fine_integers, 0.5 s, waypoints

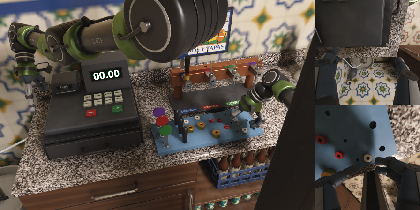R 424 -183 957, 0 0 -100, -35 -94 0, 29, tips 0 -24 130, 12 23 131, -12 23 131. L 580 627 1149, 0 0 -100, -99 12 0, 126, tips 0 75 145, 12 -74 147, -12 -74 147. Base. Camera -289 327 1687, 79 -15 -60, -21 -98 -4
42377,-18269,95692,-30896,5511,-22,2923,0,-2367,12970,1151,2272,13055,-1152,2259,13069,58012,62684,114935,20815,-23509,-12,12610,0,7518,14543,1152,-7408,14653,-1151,-7408,14653,0,0,0

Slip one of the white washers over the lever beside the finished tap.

42488,-18302,92856,-30898,5507,-21,2964,0,-2396,12990,1151,2302,13041,-1152,2288,13081,57936,62709,114951,20819,-23508,-11,12610,0,7519,14542,1152,-7409,14653,-1151,-7409,14653,1,-1,0
